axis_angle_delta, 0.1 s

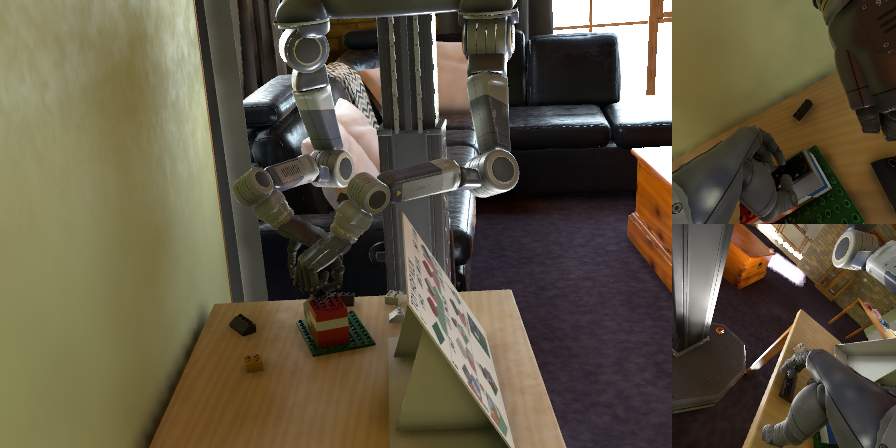R 300 -170 64, 0 0 -100, -14 99 0, 77, tips 15 0 124, 24 92 125, 6 93 125, -10 40 66, -22 39 59. L 462 -114 78, 0 0 -100, -46 89 0, 7, tips 17 -29 107, 18 -59 108, 6 -43 74, -10 -41 66, -21 -39 59. Base. Camera 2005 336 777, -92 -24 -32, -23 97 -8

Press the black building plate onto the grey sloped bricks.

right position: 0.0 0.0 0.0; gripper: 7.7; thumb: 0.0 -0.1 0.0; index: 0.0 0.1 0.0; middle: 0.0 0.1 0.0; ring: 0.0 0.0 0.0; little: 0.0 0.0 0.0
left position: 0.0 0.0 -0.3; rotation: 0.43 0.90 -0.01 0.1; gripper: 0.1; thumb: 0.0 -0.4 0.0; index: 0.0 0.5 0.0; middle: 0.0 0.0 0.0; ring: 0.0 0.0 0.0; little: 0.0 0.0 0.0
base: 0.0 0.0 0.0
